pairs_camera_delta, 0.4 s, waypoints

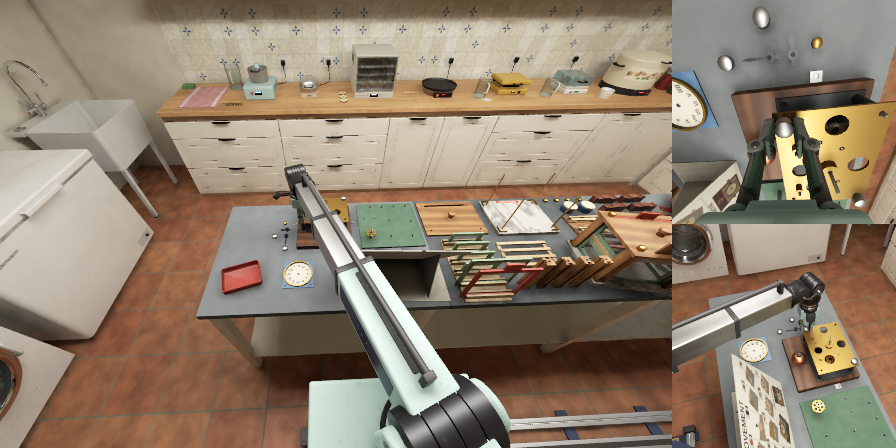R -149 -30 1095, 0 67 74, 3 -74 67, 24. Base. Head -2 48. Camera 900, 0 -67 -74

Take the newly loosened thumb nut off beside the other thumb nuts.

rotation rx=+0.0 ry=-12.2 rz=-13.4 grip=-23
